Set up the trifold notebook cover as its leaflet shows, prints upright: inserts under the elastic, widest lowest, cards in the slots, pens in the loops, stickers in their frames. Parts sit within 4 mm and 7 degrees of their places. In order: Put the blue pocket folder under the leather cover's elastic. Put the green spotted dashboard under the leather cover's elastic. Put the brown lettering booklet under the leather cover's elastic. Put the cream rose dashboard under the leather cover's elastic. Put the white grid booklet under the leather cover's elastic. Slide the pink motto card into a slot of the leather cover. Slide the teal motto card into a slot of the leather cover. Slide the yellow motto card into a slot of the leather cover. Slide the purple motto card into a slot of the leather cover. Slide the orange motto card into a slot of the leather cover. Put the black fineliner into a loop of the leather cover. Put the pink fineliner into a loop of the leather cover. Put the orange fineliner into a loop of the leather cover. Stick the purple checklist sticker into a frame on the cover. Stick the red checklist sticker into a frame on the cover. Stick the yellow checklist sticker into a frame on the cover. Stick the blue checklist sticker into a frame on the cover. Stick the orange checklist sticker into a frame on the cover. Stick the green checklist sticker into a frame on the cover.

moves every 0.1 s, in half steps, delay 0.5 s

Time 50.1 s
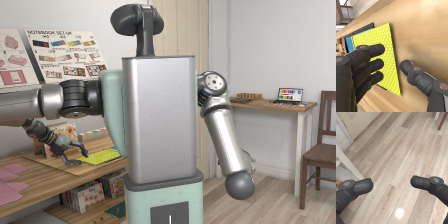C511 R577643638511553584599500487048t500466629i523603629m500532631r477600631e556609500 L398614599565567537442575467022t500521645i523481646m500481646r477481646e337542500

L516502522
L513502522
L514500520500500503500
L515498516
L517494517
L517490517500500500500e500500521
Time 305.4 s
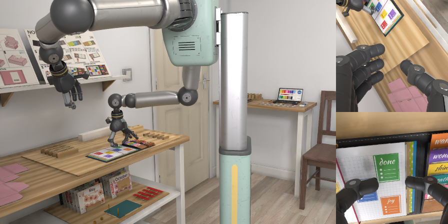C511 R436617655503599511562490578034t500473629i523601631m500525631r477602629e524553639 L407544558507580560504560420022t500521645i523481646m500481646r477481647e443476453

hold
R503504500
R502508501
R502508501
R502506501
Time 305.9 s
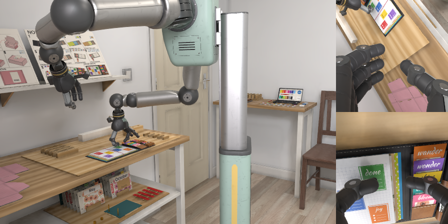C511 R436617660502599514562488577034t500473629i523601631m500525631r477602629e524553641 L407544558507580560504560420022t500521645i523481646m500481646r477481647e443476453

R502506501
R502506501
hold
Rt500500501
hold
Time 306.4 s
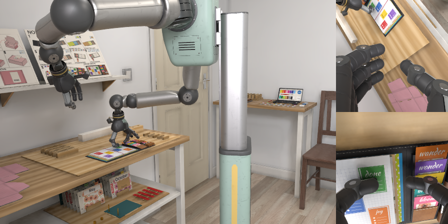C511 R436619659503599514562488577034t500473629i523601631m500525631r477602629e524553642 L407544558507580560504560420022t500521645i523481646m500481646r477481647e443476453

hold
R503496503t500499502
R504484501t500497502m500502500
R501466498502500504500t500493501m500505500
R498450493501500508500t500491502m500509502
R499438489501500511500t500489506m500511506
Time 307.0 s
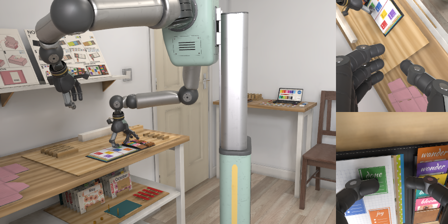C511 R436619659502599513562488578032t500474628i523601631m500525631r477602629e524553642 L407544558507580560504560420022t500521645i523481646m500481646r477481647e443476453

R496426486501500514500t500488511m500508509e508502478
R493418483501500517500t500488514m500510513
R493418483501500517500t500488510m500507509
R495434488501500514500m500509506
R497454492499500510500
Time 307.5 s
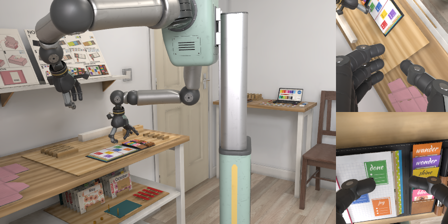C511 R435609658497599514563491577049t500466631i523601631m500533633r477602629e527553640 L407544558507580560504560420022t500521645i523481646m500481646r477481647e443476453

R498470493499500507500
R500480497
R502490501502500501500
R502496501
hold
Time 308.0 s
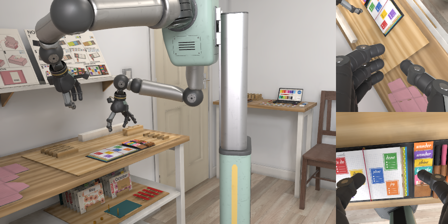C511 R433592654484598515563498577077t500451645i523601631m500546646r477602629e529554635 L407544558507580560504560420022t500521645i523481646m500481646r477481647e443476453

hold
hold
hold
hold
hold
